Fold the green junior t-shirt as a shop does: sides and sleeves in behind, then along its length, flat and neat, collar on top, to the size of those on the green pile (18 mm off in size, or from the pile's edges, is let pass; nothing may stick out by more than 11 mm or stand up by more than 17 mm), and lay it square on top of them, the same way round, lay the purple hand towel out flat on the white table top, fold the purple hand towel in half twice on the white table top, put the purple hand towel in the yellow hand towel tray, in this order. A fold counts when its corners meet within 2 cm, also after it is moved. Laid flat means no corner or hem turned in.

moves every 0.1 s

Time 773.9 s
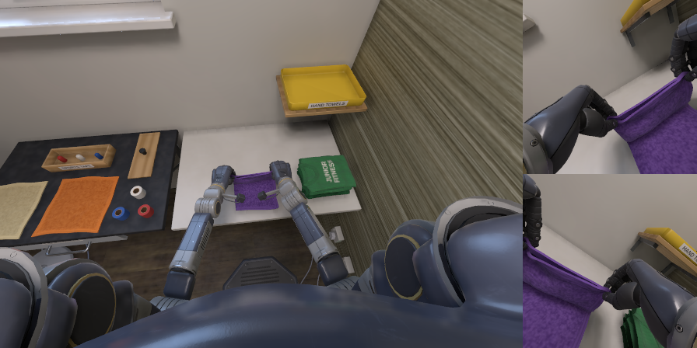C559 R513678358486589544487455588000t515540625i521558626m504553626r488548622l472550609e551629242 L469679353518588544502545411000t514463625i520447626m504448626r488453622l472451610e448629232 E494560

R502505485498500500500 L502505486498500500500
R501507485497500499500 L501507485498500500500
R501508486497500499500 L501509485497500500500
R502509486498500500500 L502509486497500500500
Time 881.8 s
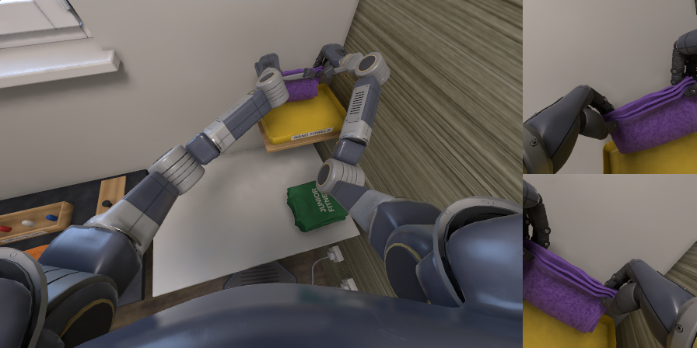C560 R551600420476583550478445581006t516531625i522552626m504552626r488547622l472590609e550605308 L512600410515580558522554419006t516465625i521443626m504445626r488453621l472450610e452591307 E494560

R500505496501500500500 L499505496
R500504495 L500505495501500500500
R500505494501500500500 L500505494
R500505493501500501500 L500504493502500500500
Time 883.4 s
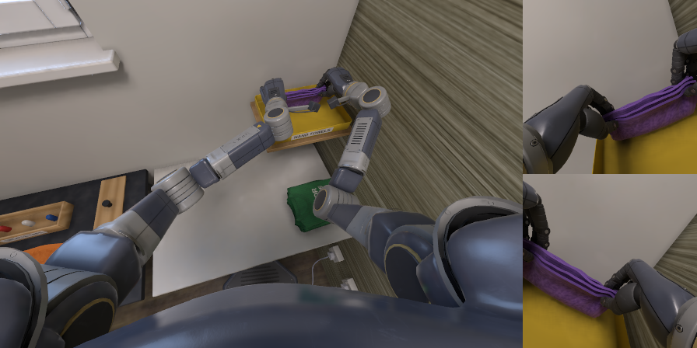C560 R555610406474580555479440577006t516531625i522552626m504552626r488547622l472590609e549617294 L516610396513576563521560423006t516465624i521443626m504445626r487453621l472450610e450602299 E494560

R502507488498500499500 L501507488498500499500
R502507489497500499500 L502507488497500499500e498502499
R502508489496500499500 L501508489496500499500
R502508490496500499500 L501508490496500499500
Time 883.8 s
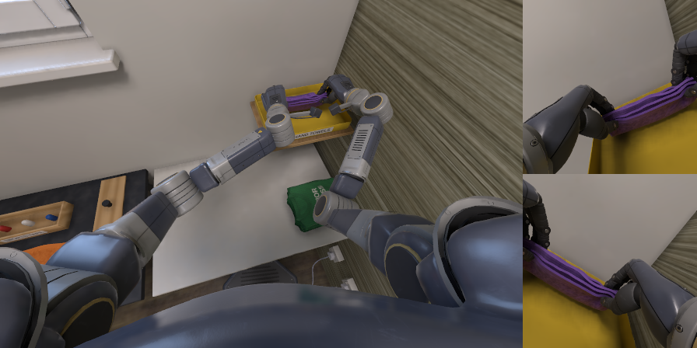C560 R556614402475582551478444580006t516531625i522552626m504552626r488547622l472590609e549619291 L517614391514579560522556420006t516465625i521443626m504445626r488453621l472450610e449604298 E494560

R501507490496500498500 L501507490496500499500
R501507490495500498500 L501507490495500499500
R501508490495500498500 L501508490495500498500
R502507491495500498500 L501508491495500498500
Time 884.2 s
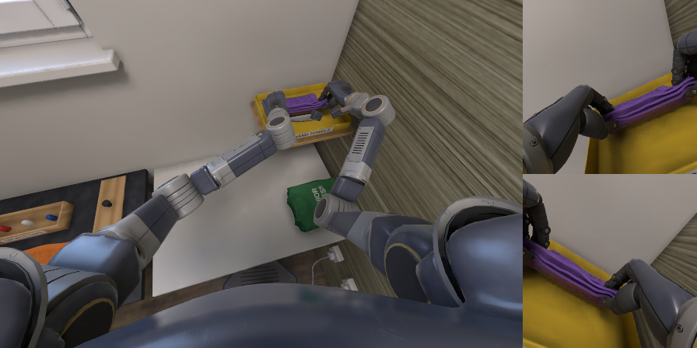C560 R557618398477586545477450583006t516531625i522552626m504552626r488547622l472590609e549620290 L518618387516583554523550417006t516465625i521443626m504445626r487453621l472450610e449605297 E494560

R501507492494500498500 L501508492494500499500
R501507493494500499500 L501507493494500499500
R501507494494500499500 L501506493494500498500
R500506494495500498500 L500506494495500498500
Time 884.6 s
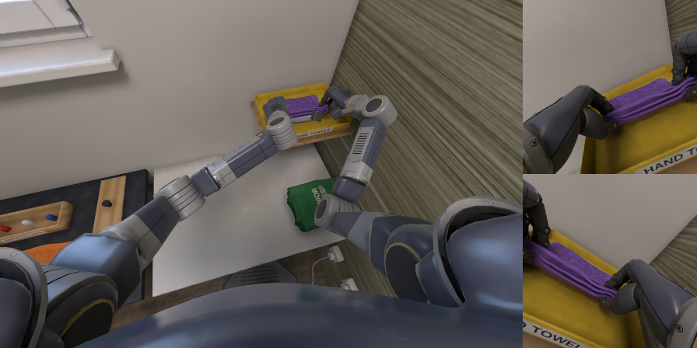C560 R558622395479590538476458588006t516531625i522552626m504552626r488547622l472590609e550620290 L519621384518587546524542412006t516465625i521444626m504445626r487453621l472450610e450606296 E494560

R499504495496500498500 L500505495496500499500
R499504495496500499500 L499505495496500499500
R500504496496500499500 L499504495496500499500
R500504496496500499500 L499504496496500499500
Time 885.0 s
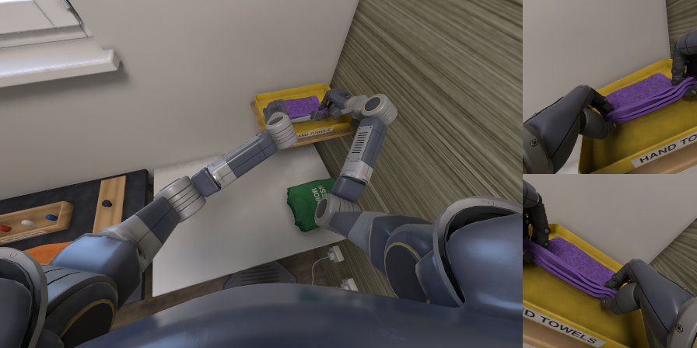C560 R558624393480593532476464590006t516531625i522552626m504552626r488547622l472590609e550620290 L519624382519589541524536410006t515466625i521444626m504446626r487453621l472450610e450606296 E494560

R500503497497500499500 L500503497497500499500i499512496
R499502497498500499500 L499503497498500499500
R499501498 L499501498
Lt502479493r500502499
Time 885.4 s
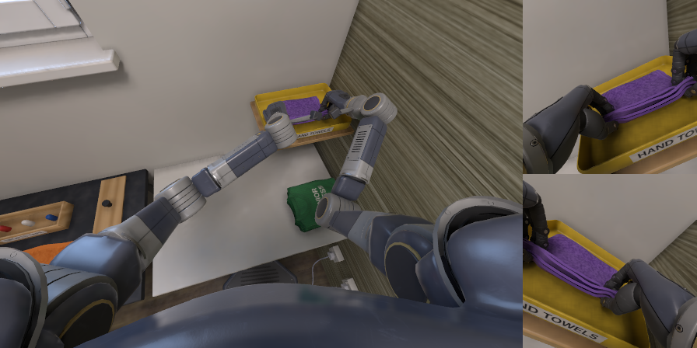C560 R558625392481594529475467591006t515530625i522551626m504552626r488547622l472590609e550619290 L520625382520590538525533409006t515466625i522445626m504446626r487453621l472450610e451606296 E494560

Ll500501500
hold
Li499512496
Lm500507497
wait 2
R499500499499500500500 L499500500499500500500m500507497
R499500501 L498500501
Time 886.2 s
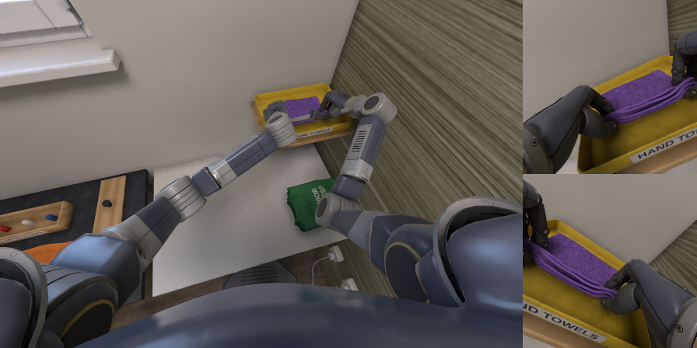C560 R558625393481594528476468591006t515530625i522551626m504552626r488547622l472590609e550619291 L520625382520591537524532409006t515467625i522445626m504446626r487454621l472451610e451606296 E494560

R498500502499500499500 L498500502499500500500
R498500503498500499500 L497500503499499499500m501507497
R498500504498500499500 L497500504498499499500
R498500505498500499500 L498501505
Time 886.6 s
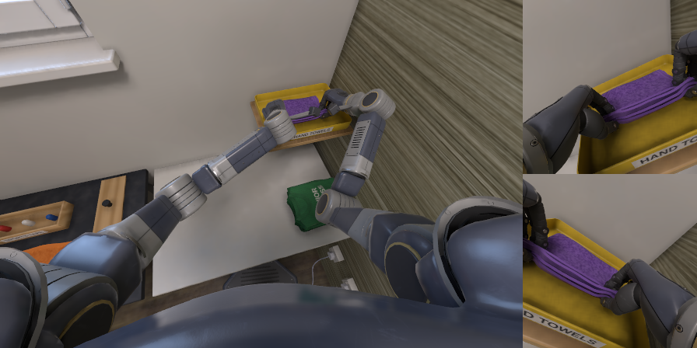C559 R558625394482595526475470592006t515530625i522551626m504552625r488547622l472590609e550618293 L519625384521591536525530408006t515467625i522445626m504446626r487454621l472451610e451605297 E494560

R498500505 L498501505498500500500
R498500504499500500500 L498501504
R498500503499500500500 L498500502499500500500
R498500502499500499500 L498500501499500499500
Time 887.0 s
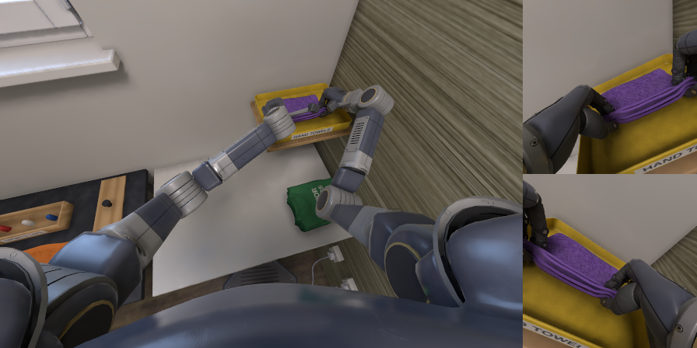C560 R558626396482595524475472593006t515530625i522551626m504552625r488547622l472590609e550617295 L519625386521592534525528407006t515467625i522446626m504446626r487454621l472451610e452604298 E494560

R498500500499500499500
hold
hold
Rt498501499i499503501m500504500r500504500
Rt497489500
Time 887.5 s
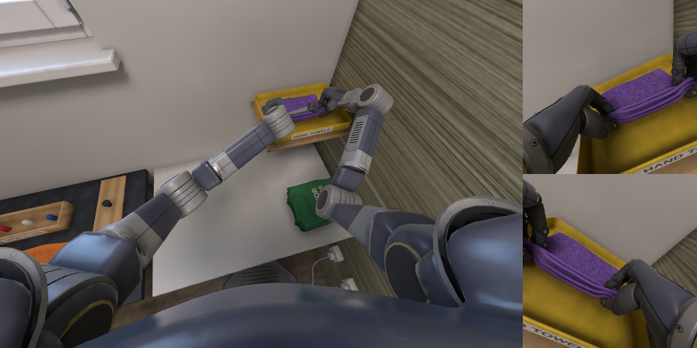C560 R557626396483596524475473593010t515529625i522553627m504554626r488548622l472590609e550616296 L519626386522592533525528407006t515467625i522446626m504447626r487454621l472451610e452604298 E494560

Rt497489500i499503501
Rt497489500i499503501m500502500r500504500
Rt497490499i499503501
Ri500503501r500503500
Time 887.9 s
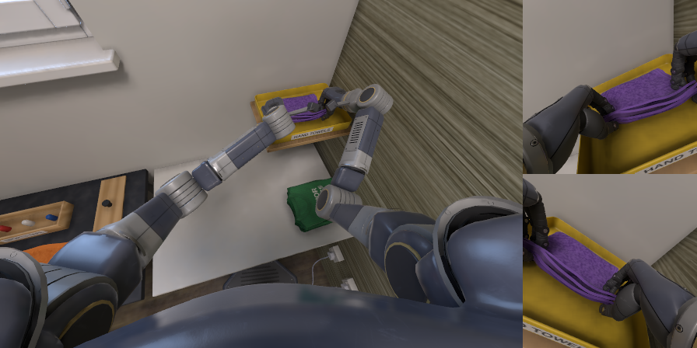C560 R557626396483596523475473593027t511515625i521557627m504556625r488553622l472590609e550616295 L519626386522592533526528407006t515467625i522446626m504447626r487454621l472451610e452604298 E494560

Ri500503501r500503500
Ri500503501r499503500
Ri500503501
Rt500501500i500503501
Ri500503501r500501500l501499500
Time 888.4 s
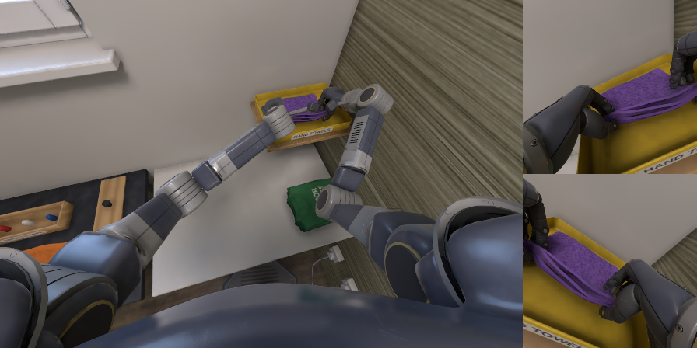C560 R557626396483596524475473593031t511512624i521560628m504556625r487555622l472590609e550616295 L519626386522592533526528407006t515467625i522446626m504446626r487454621l472451610e452604298 E494560

Ri500503501
Ri501503501
Ri501503501
R499500500i500503501
Ri500503501
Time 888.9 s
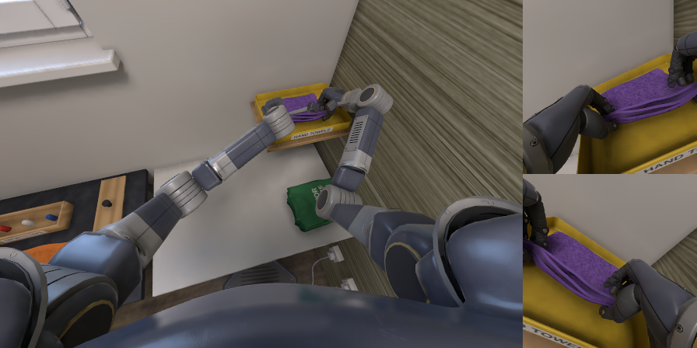C560 R557626396483596524475473593033t511513624i521565629m504556625r487556622l472589609e550616295 L519626386522592533526528407006t515467625i522446626m504446626r487454621l472451610e452604298 E494560

Ri500503500
Ri500503500
hold
Ri500500499
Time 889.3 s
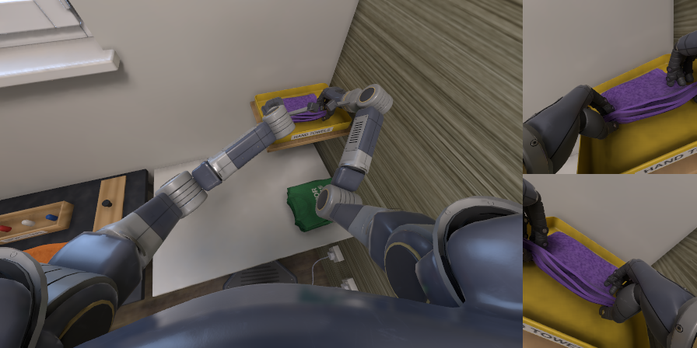C560 R557626397483596524475473593034t511513624i521567629m504556625r487556622l472589609e550616296 L519626386522592533526528407006t515467625i522446626m504446626r487454621l472451610e452604298 E494560

Ri500499500 Lt497508500i499497500m500496500r500496500l500497500
Ri500498500 Lt497510500
Ri500496499 Lt497510500i499497500
Ri500499500 Lt497510500i500497501m500498500r500496500l500497500
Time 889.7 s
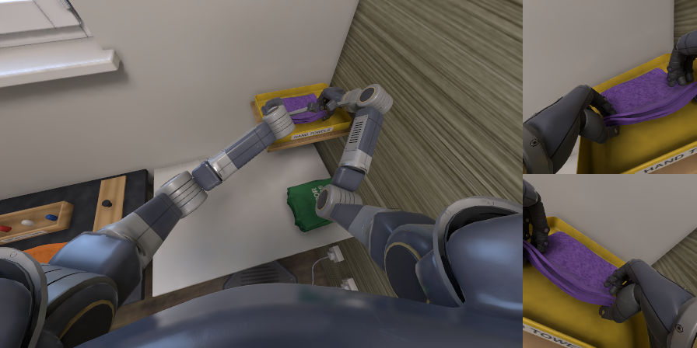C560 R557626396483596524475473593032t511513624i521564628m504556625r487556622l472589609e550616295 L519626386521592533526528407019t513477625i521442626m504444626r487450621l472448610e452604298 E494560

L499499499t498511499i500497500l500497500
Ri500499500 Lt498510499i500497500r501496500l500497500
Ri500501500 Li500497500r500496501l500497500
Lt499502500i500499500l500497500
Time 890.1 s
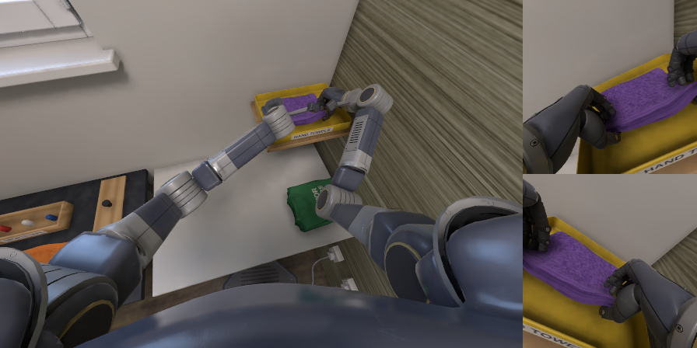C560 R557626396483596524475473593033t511513624i521565628m504556625r487556622l472589609e550616295 L519626386521592533526528407032t510488625i521439627m504443625r487445621l472445609e452604298 E494560

Ri500501500 Ll500497500
Li500501499
Ri500499500
hold
Li500501500
hold
Ri500501500
L500500499
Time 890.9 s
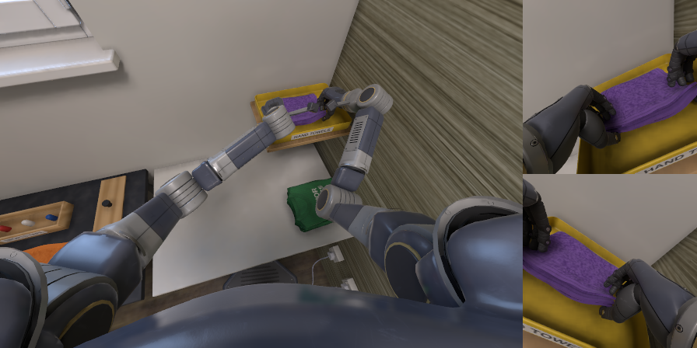C560 R557626396483596524475473593033t511513624i521565628m504556625r487556622l472589609e550616295 L519626386521592533526528407031t510488625i521441626m504443625r487444622l472442609e452604298 E494560

hold
Ri500499500
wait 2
Rt498491500i500501500
Rt499496501
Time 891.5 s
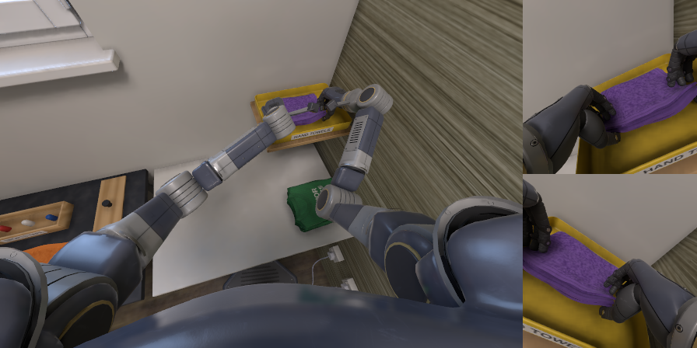C560 R557626396483596524475473593034t510511624i521565628m504556625r487556622l472589609e550616295 L519626386521592533526528407031t510488625i521441626m504443626r487444622l472442609e452604298 E494560

Rt499497501
Rt499497501i500499500
Rt499495500
Rt498493500
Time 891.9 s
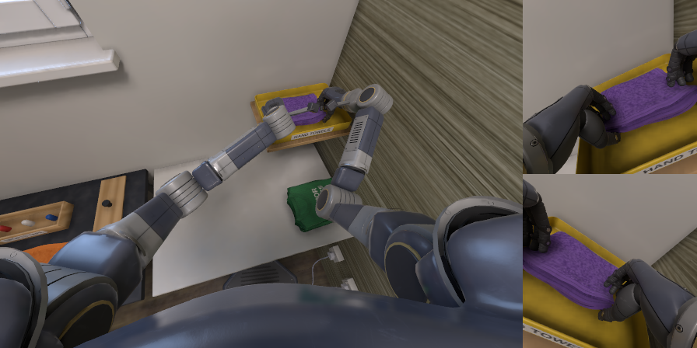C560 R557626396483596524475473593041t509505626i521565628m504556625r487556622l472589609e550616295 L519626386521592533526528407031t510488625i521441626m504443626r487444622l472442609e452604298 E494560

Rt498492499i500501500
Rt499492499
Rt499493498
Ri500499500
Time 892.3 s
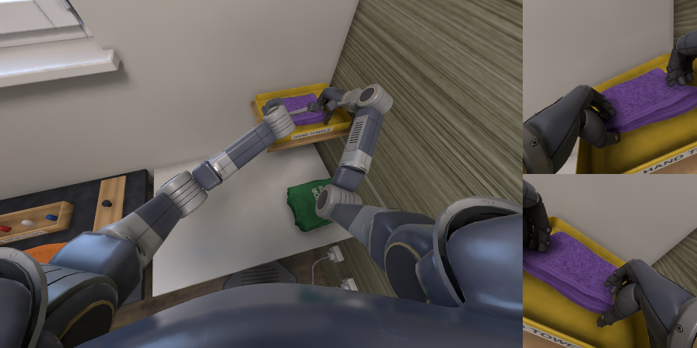C560 R557626396483596524475473593050t507495624i521566628m504556625r487556622l472589609e550616295 L519626386521592533526528407031t510488625i521441626m504443626r487444622l472442609e452604298 E494560

hold
hold
Rt500499500i500501500
Lt499507500
hold
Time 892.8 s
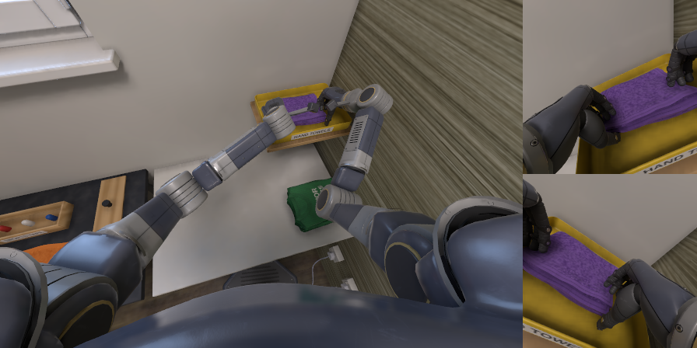C560 R557626396483596524475473593053t507492623i521566628m504556625r487556622l472589609e550616295 L519626386521592533526528407032t510489625i521441626m504443626r487444622l472442609e452604298 E494560

Ri500499500 Lt499507500
Lt499505500m500499500
Lt499505500
Ri500501500 Lt499504500
Lt499505500
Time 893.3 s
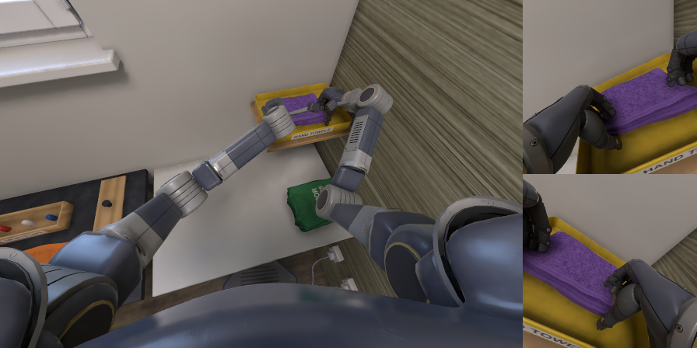C560 R557626396483596524475473593053t507492623i521565628m504556625r487556622l472589609e550616295 L519626386521592533526528407043t508499625i521441626m504442625r487444622l472442609e452604298 E494560

Lt499505499
Ri500499500 Lt499505499
Lt500505499
Lt500506498
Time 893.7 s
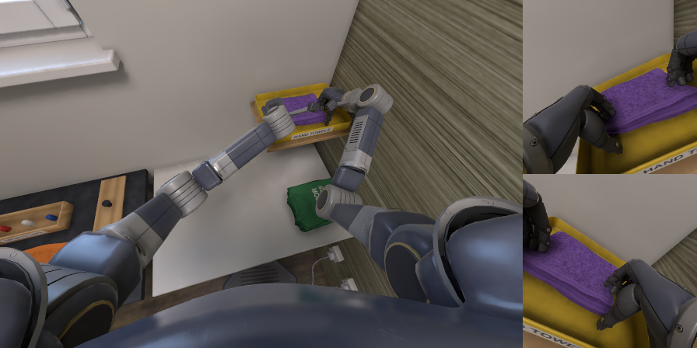C560 R557626396483596524475473593053t507492623i521565629m504556625r487556622l472589609e550616295 L519626386521592533526528407049t507505624i521441626m504442625r487444622l472442609e452604298 E494560

Ri500501500 Lt501506498
Lt501505498
Lt501502500
R500498497i500500499 L499498497t500497501
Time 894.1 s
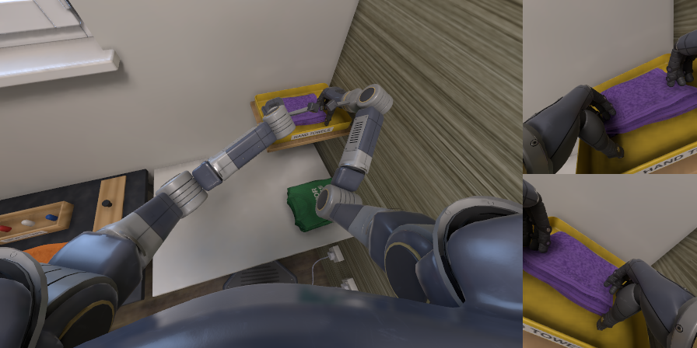C560 R557626396483596524475473593053t507492623i521566628m504556625r487556622l472589609e550616295 L519626386521592533526528407054t508510622i521441626m504442625r487444622l472442609e452604298 E494560

R500497495i500499500 L499496496t499495502
R500495495i500498499 L500494496
R500493495i500497499 L500493496
R500491495501500500500i500498499 L500491495
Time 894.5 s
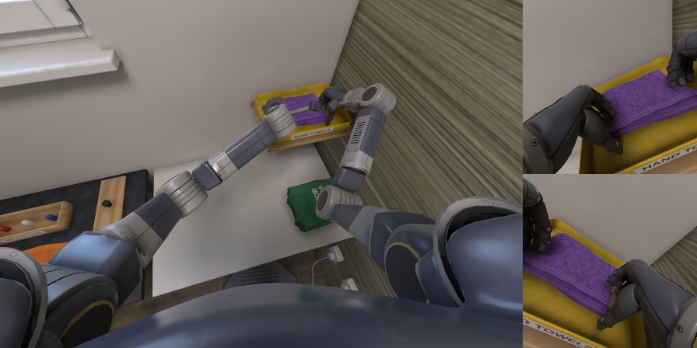C560 R558624395483596524475472593052t507492623i521563627m504557626r487556622l472589609e550617295 L519624384521592533526528407049t507506624i521441626m504442625r487444622l472442609e452604298 E494560

R500490496502500501500i500497499 L500491496501500501500
R500490496502500501500i500497499 L500490496503500501500
R500490496503500501500 L500490495504501501500
R500490496504500501500i500497499 L499490496504500501500e497498502
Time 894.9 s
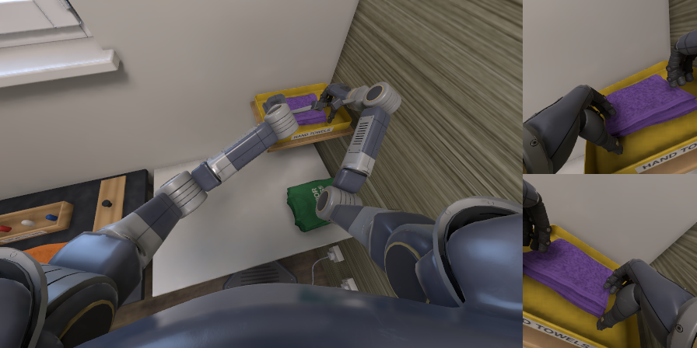C560 R558620394481594528475468592051t507492623i521560626m504557626r487556622l472589609e550617294 L519619383520591537525532408049t507505624i521441626m504442625r487444622l472442609e452604298 E494560

R499490496504500501500 L499490496504500501500e498497502
R499490497504500501500 L499490497504500501500e499498501
R499490497504500501500 L500492497503500501500
R500491497503500501500 L499492497503500501500
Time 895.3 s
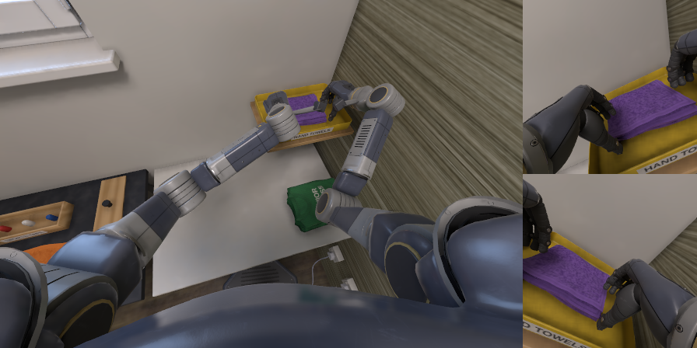C560 R558616393480592533476463590050t507492623i521558626m504557626r487556622l472589609e550618293 L520616383519589542524537410049t507505624i521441626m504442625r487444622l472442609e451604298 E494560

R500492498503500501500 L499492497503500500500
R499493498503500500500 L499493498503500500500
R499494498502500500500 L499494498
L499497498501500500500
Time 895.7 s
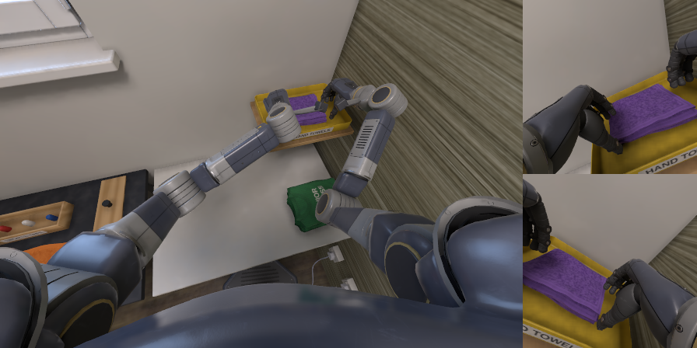C560 R558613393479591536476460588050t507492623i521558626m504557626r487556622l472589609e550618293 L520613382518587545524540412049t507505624i521441626m504442625r487444622l472442609e451604298 E494560

hold
hold
hold
R499495496501500500500t508514501i499525500m500531500r500531500 L499495496501500500500t508490500i500475500m500475500r500467500l499474501
R499490493t508505501i500537500m500539500r499538500l500505498 L499490493t508498500i500468501m500467501r500465501l499463498
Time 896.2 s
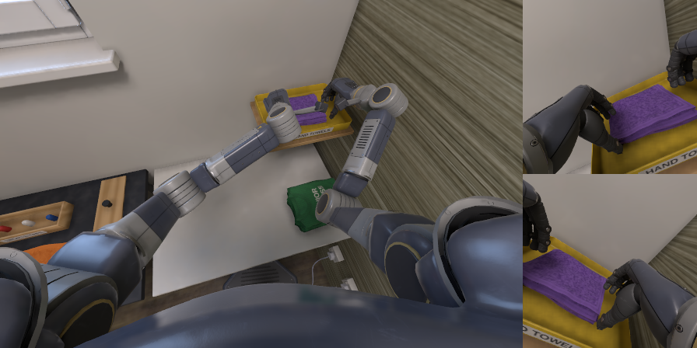C560 R558613393479591537476459588052t508495624i521563626m504563626r487562622l472589609e550618292 L520613382518587546524541412051t509503625i521436626m504437626r487437623l471437611e451604298 E494560

R499488491501500500500t507494499i499538499m500537500r499536501l500509497 L498488491501501501500t506508498i500459498m500462500r501457499l501462493
R500487491502501500500t502486498i500524499m500525499r501522499l500513494 L498487490t502513498i500473497m500475500r501477499l501482494
R500486490m500514499r501512499 L498486489502501500500m500483499r500485498l502491496
R499486489501500500500i500506499r501509499l500506497 L498485488502501500500i500496499m500492499l500493496
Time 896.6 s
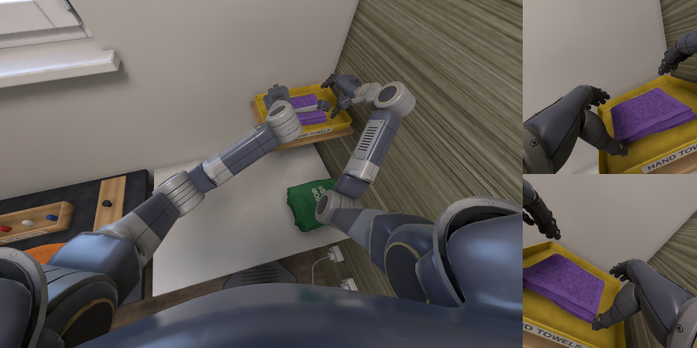C560 R559607389479590539477457588096t515488623i521602625m504604626r487601622l472602604e550618292 L519607378518586547523543413096t515511623i521395624m504397626r487396622l472403606e450604298 E494560

R499486488502501500500 L497486487502501501500t500501500
R499486486502501500500i500502499 L496487486502501501500r500499500l499494497
R499487484502501499500 L495489484501501500500
R499489483 L495489484501501500500
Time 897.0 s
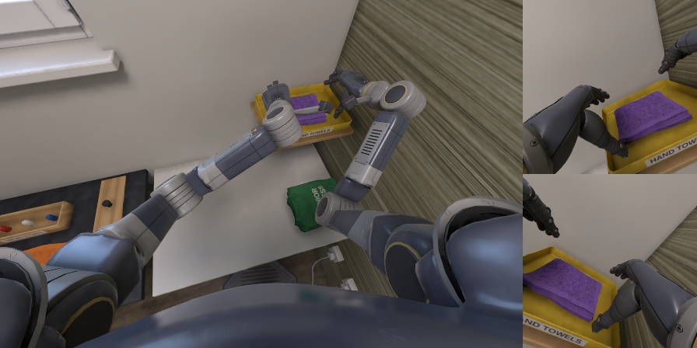C560 R559602384481589542478455586096t515487623i521602625m504606625r487607622l472604602e550619290 L518602373518585549521545413096t515512623i521394624m504394626r487393622l472397603e448605297 E494560

R498490483501501500500 L494490483501501501500e494501500
R498490482 L493490482501501501500e493501500
R497491481501501500500 L492490482501501501500
R496490480 L492491481
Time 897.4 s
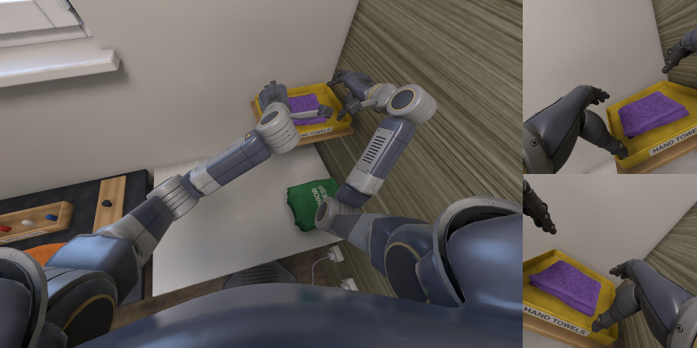C560 R558597377481588543480453586096t515487623i521601626m504606625r487607622l472604602e550621288 L516597366518585550519547414096t515512623i521394624m504394626r487393622l471395602e446606296 E494560

R496491479501501500500 L491492480500501501500
R496492479501501500500 L489492480501501502500
R496492479501501500500 L488492481
R495493479 L488493481500501501500
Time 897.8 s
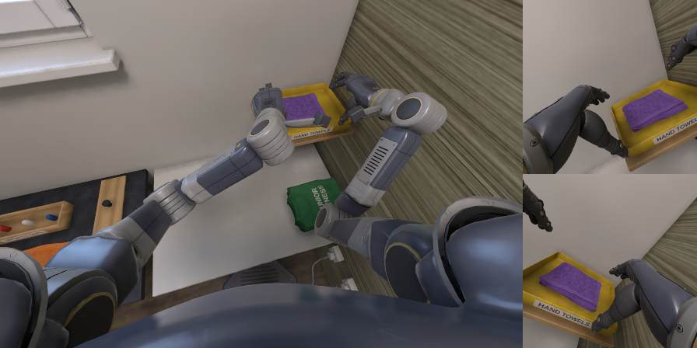C560 R557594368482587545481452586096t515487623i521601626m504606625r487607622l472604602e549623284 L511594357517584551517548414096t515512623i521394624m504394626r487393622l471395602e444608294 E494560

R495494479 L488495481500501501500
R495495479501501500500 L489496481501501501500
R495496480 L489496482
R495497481 L489496483e492503495
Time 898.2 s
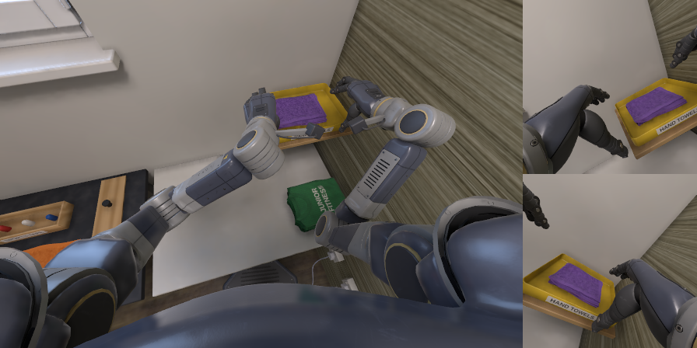C560 R555592359483587546482451585096t515487623i521601626m504606625r487607622l472604602e549625279 L507592350517584551515549414096t515512623i521394624m504394626r487393622l471395602e441611291 E494560

R496497482501500500500 L489498484500500501500
R496498483501501500500 L490499486501500501500
R496499485 L491499487
R496499487 L492499488500501501500
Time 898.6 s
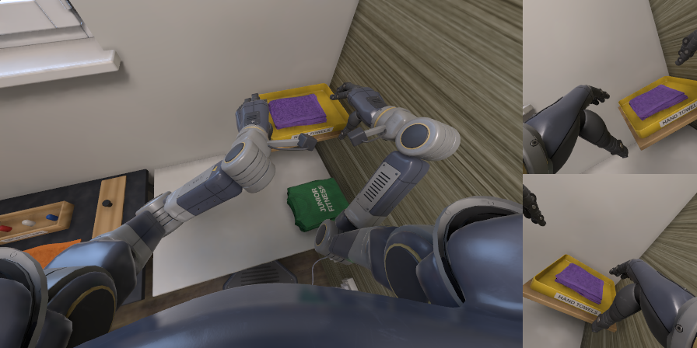C560 R554591353483586548483450585096t515487623i521601626m504606625r487607622l472604602e549627274 L502591344516584552515550415096t515512623i521394624m504394626r487393622l471395602e438613288 E494560

R498499492 L495499493
L498500497500500500500
hold
hold
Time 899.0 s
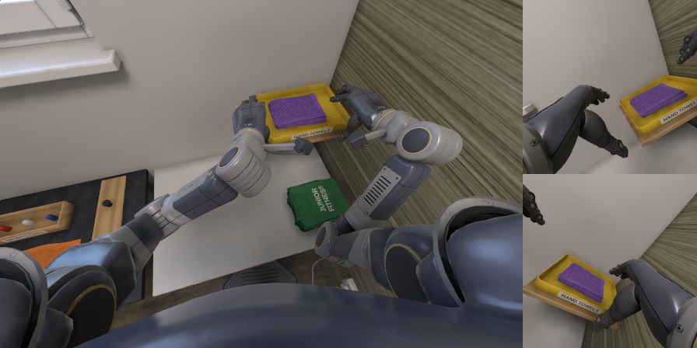C559 R553591351483586547483450585096t515487623i521601626m504606625r487607622l472604602e549627273 L501591342516584552514550415096t515512623i521394624m504394626r487393622l471395602e438614287 E494560

hold
hold
hold
R500500498
hold
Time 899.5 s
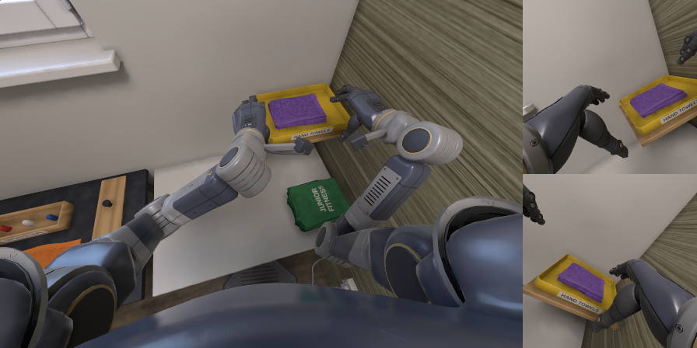C560 R553592351483586547483450585096t515487623i521601626m504606625r487607622l472604602e549627273 L501591342516584552514550415096t515512623i521394624m504394626r487393622l471395602e438614287 E494560

hold
hold
hold
hold
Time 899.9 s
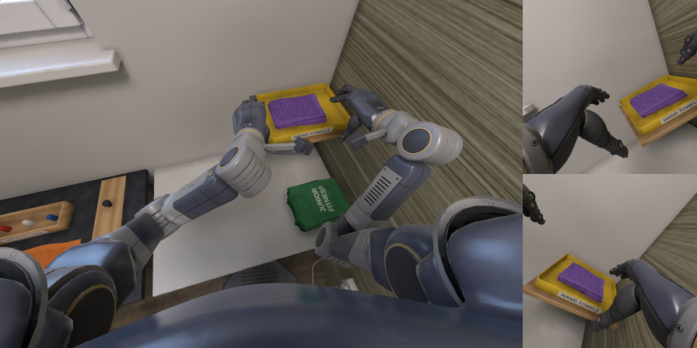C560 R554592351483586547483450585096t515487623i521601626m504606625r487607622l472604602e549627273 L501591342516584552514550415096t515512623i521394624m504394626r487393622l471395602e438614287 E494560

hold
hold
hold
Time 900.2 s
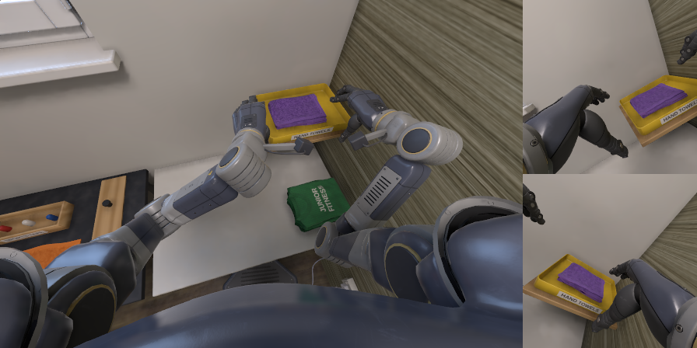C560 R554592351483586547483450585096t515487623i521601626m504606625r487607622l472604602e549627273 L501591342516584552514550415096t515512623i521394624m504394626r487393622l471395602e438614287 E494560

hold
hold
hold
hold
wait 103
done
